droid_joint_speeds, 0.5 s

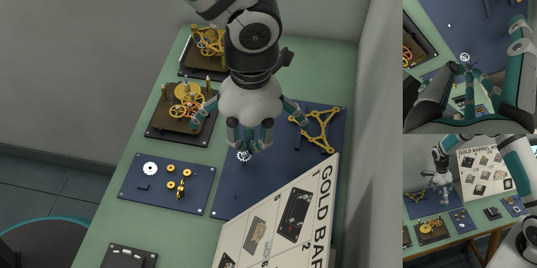R joints 17 42 96 -2 42 96, 604 -168 94, 0 -2 -100, -37 -93 2, 4, tips 0 -9 146, 97 -32 141, 7 9 146, -6 8 146, -98 -32 140. Torso joints 768. Base. Camera 421 -609 711, 14 61 -78, 95 -30 -6

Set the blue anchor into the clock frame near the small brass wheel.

[-0.36, -0.36, 0.53, -0.03, -0.16, 1.35, 1.00, 0.000, 0.000, 0.000, 0.000, 0.000, 0.000, 0.000, 0.000, 0.000, 0.000, 0.000, 0.000, 0.000, 0.000, 0.000, 0.000, 0.000, 0.000, 0.000]
